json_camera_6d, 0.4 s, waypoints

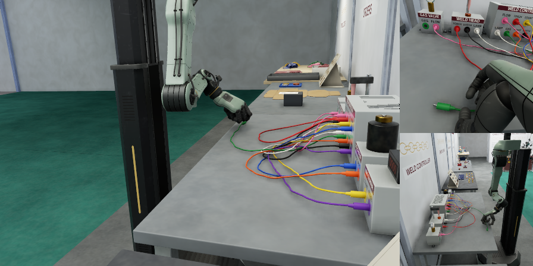R 185 -55 1503, 31 75 58, 77 16 -61, 9, tips 22 36 129, 24 77 130, 8 52 90, -13 48 80. Base. Camera 364, -5 -97 -25
{"arm": {"position": [0.185, -0.055, 1.503], "rotation": [0.554, -0.641, 0.531, 0.773, 0.159, -0.614], "gripper": 0.009, "thumb": [0.022, 0.036, 0.129], "index": [0.024, 0.077, 0.130], "middle": [0.008, 0.052, 0.090], "ring": [-0.013, 0.048, 0.080]}, "base": [0.000, 0.000, 0.000]}

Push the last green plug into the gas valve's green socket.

{"arm": {"position": [0.198, -0.037, 1.530], "rotation": [0.593, -0.632, 0.499, 0.735, 0.171, -0.656], "gripper": 0.009, "thumb": [0.022, 0.036, 0.129], "index": [0.024, 0.077, 0.130], "middle": [0.007, 0.053, 0.089], "ring": [-0.013, 0.048, 0.080]}, "base": [0.000, 0.000, 0.000]}
